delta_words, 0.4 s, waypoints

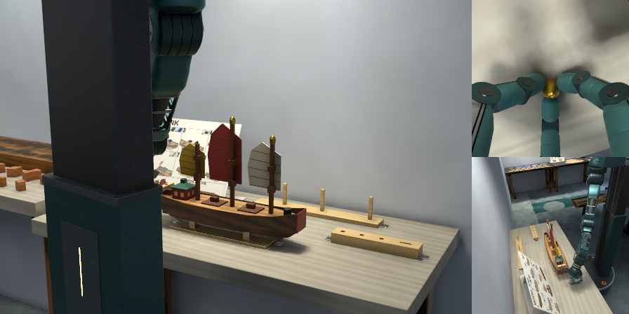R -323 620 1782, 1 100 0, 1 0 -100, 16, tips 0 -15 153, 14 8 153, -15 8 153. Base. Camera 1377, 0 24 97, 100 0 0

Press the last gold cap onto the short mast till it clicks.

R right 0 close 16t500508497i491495496m508495496 B500500500
